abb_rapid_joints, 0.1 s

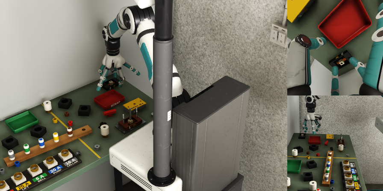R joints 22 48 79 0 53 -14, 648 -237 77, -1 1 -100, 99 -15 -1, 78, tips 0 -47 146, 112 -37 129, 28 38 146, -28 38 147, -112 -37 129. Torso joints 724. Base. Camera -748 928 1250, 59 -57 -57, -70 -71 -1
MoveAbsJ [22.1,48.5,79.1,0.3,52.8,-13.6], vmax, fine, tool0;
g_MoveTo 78.0;
Set_thumb [0.0,-46.9,146.4];
Set_index [112.3,-36.5,129.2];
Set_middle [27.8,38.1,146.4];
Set_ring [-27.7,37.9,146.7];
Set_little [-112.2,-36.7,129.2];
Set_torso [723.9];
Set_base [0.0,0.0,0.0];

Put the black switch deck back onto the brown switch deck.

MoveAbsJ [22.3,57.8,64.3,0.0,57.9,-15.2], vmax, fine, tool0;
g_MoveTo 78.2;
Set_thumb [0.0,-46.3,146.3];
Set_index [112.4,-36.4,129.1];
Set_middle [28.0,38.1,146.3];
Set_ring [-27.0,37.1,146.7];
Set_little [-111.7,-36.8,129.5];
